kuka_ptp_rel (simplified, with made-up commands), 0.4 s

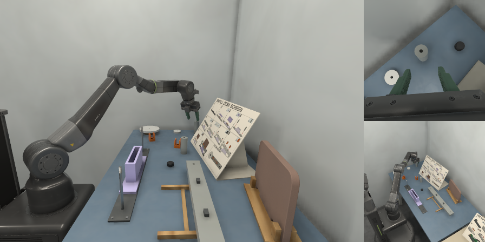R joints -45 55 35 5 64 -10, 652 515 118, 26 36 -90, 81 -59 0, 56. Torso joints 257. Base. Camera 507 -652 405, 6 97 -25, 100 -6 3

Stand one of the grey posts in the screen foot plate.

PTP_REL {A1 -1.30, A2 8.34, A3 -15.32, A4 -1.99, A5 5.39, A6 5.43}
